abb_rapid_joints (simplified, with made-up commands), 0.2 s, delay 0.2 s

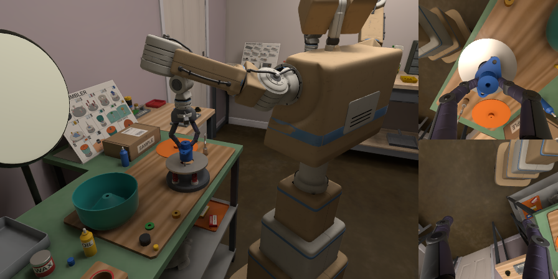R joints -23 137 37 121 -68 37 64, 317 -349 1157, 0 0 -100, 0 100 0, 126, tips 0 -74 146, 0 74 147. L joints 127 55 -128 121 -73 13 38, 325 368 1032, 0 0 -100, 39 92 0, 31, tips 0 24 145, 0 -24 146. Torso joints 579. Base. Camera -452 829 1495, 72 -53 -45, -60 -80 -1
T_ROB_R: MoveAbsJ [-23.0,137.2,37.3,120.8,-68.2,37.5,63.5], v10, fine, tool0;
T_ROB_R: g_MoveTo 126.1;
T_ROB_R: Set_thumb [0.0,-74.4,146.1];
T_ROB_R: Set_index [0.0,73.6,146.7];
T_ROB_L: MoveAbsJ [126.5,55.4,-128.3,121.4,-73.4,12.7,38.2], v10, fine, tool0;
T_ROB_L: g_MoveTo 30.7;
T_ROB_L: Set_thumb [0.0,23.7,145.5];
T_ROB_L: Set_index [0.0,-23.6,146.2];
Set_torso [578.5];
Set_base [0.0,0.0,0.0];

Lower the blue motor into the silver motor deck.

T_ROB_R: MoveAbsJ [-23.1,137.2,37.3,120.9,-68.2,37.4,63.5], v10, fine, tool0;
T_ROB_L: MoveAbsJ [126.8,55.3,-128.2,121.5,-73.5,12.9,38.3], v10, fine, tool0;
T_ROB_L: g_MoveTo 16.2;
T_ROB_L: Set_thumb [0.0,3.2,138.0];
T_ROB_L: Set_index [0.0,7.8,132.8];
